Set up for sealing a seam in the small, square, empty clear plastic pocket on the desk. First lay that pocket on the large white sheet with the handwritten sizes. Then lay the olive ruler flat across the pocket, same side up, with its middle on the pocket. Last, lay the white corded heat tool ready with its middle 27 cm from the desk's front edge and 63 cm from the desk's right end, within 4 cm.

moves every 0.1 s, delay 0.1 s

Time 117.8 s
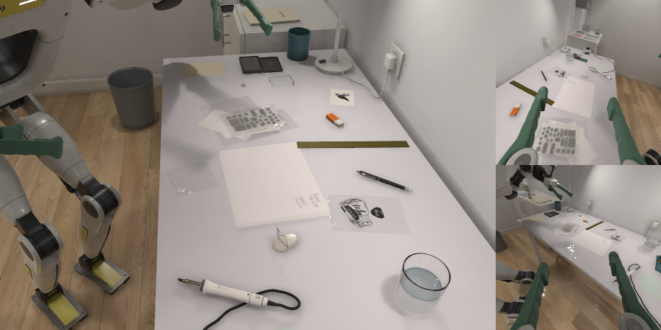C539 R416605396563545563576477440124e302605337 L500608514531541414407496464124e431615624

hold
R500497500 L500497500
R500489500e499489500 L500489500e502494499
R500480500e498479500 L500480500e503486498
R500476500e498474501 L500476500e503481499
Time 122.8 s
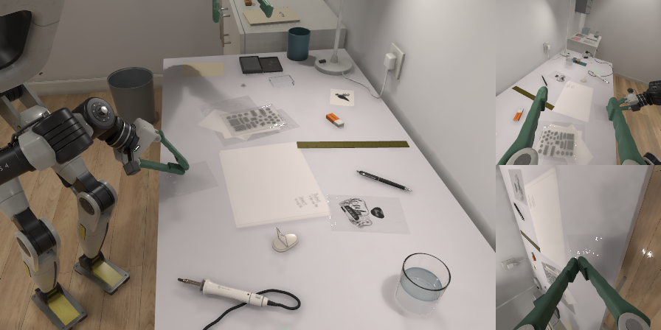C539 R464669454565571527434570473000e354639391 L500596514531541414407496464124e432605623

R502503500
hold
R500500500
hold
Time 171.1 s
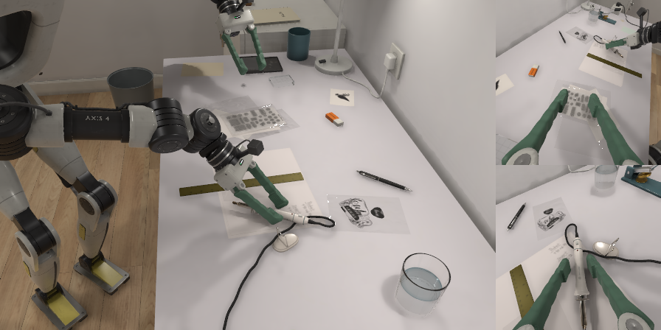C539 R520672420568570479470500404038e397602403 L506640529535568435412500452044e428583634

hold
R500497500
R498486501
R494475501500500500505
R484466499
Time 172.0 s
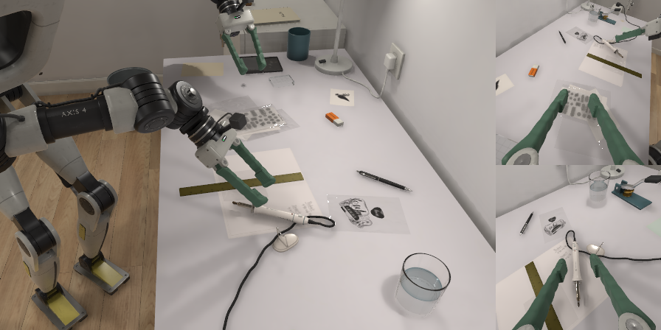C539 R507653418568570479471500404052e388605386 L506640529535567435412500452044e427583634

R458473490500500501504
R464477492
R472482494
R480487495e496518517
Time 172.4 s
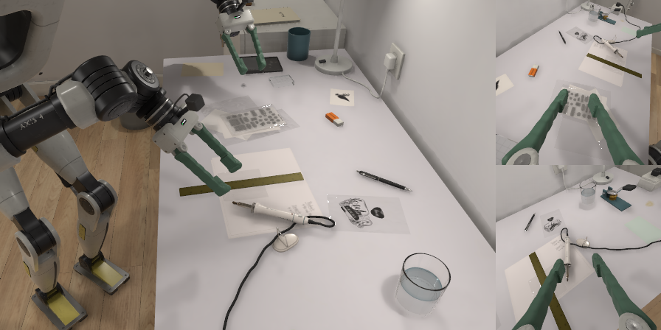C539 R490641414568570480471501404059e380614384 L506640529535567435412500452044e428583634

R487492497e498517521
R494498499e500511516
hold
hold
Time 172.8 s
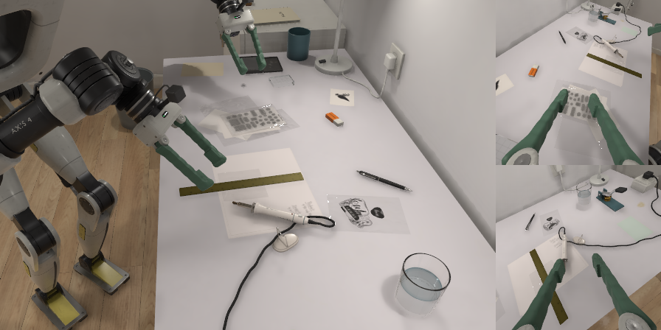C539 R485638413568571480471501404059e379618389 L506640529535568435412500452044e428583634

hold
hold
hold
hold
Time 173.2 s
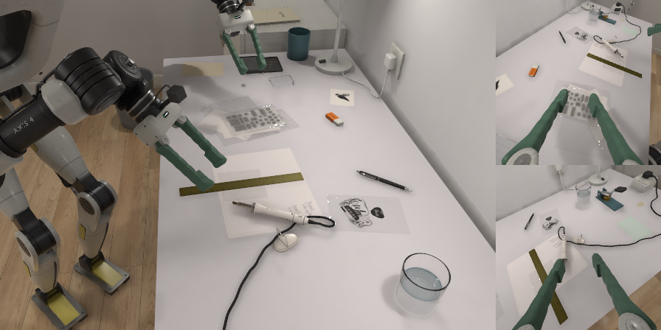C539 R485638413568571480471500404059e380618390 L506640529535568435412500452044e428583634

hold
hold
hold
hold
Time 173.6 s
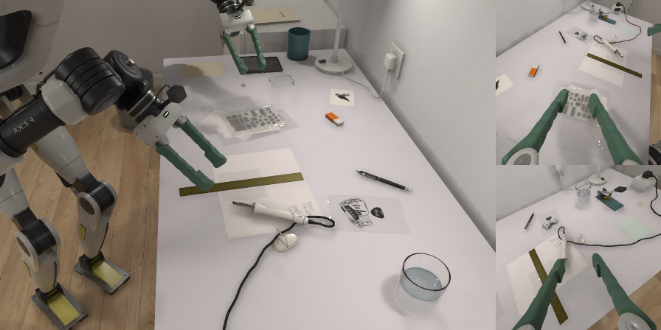C539 R485638413568571480471500404059e380618390 L506640529535568435412500452044e428583634

hold
hold
hold
hold
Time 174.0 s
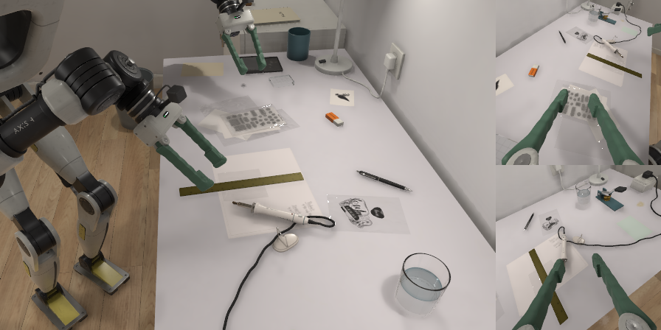C539 R485638413568571480471500404059e380618390 L506640529535568435412500452044e428583634

done
